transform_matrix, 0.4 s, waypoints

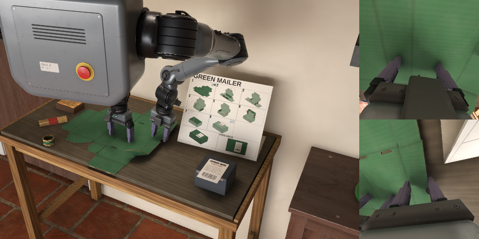R 416 -90 48, 3 15 -99, -22 -96 -15, 46. L 402 78 30, 0 0 -100, -32 -95 0, 93. Base. Camera -844 -468 927, 83 19 -52, 24 -97 2
right matrix: 0.974 -0.224 0.030 0.416 -0.226 -0.963 0.145 -0.090 -0.004 -0.148 -0.989 0.048; gripper: 0.046
left matrix: 0.946 -0.323 0.002 0.402 -0.323 -0.946 0.000 0.078 0.002 0.000 -1.000 0.030; gripper: 0.093
base: 0.000 0.000 0.000

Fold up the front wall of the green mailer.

right matrix: 0.974 -0.225 -0.026 0.429 -0.222 -0.971 0.087 -0.061 -0.045 -0.079 -0.996 0.073; gripper: 0.044
left matrix: 0.946 -0.325 0.003 0.399 -0.325 -0.946 -0.001 0.079 0.003 0.000 -1.000 0.018; gripper: 0.094
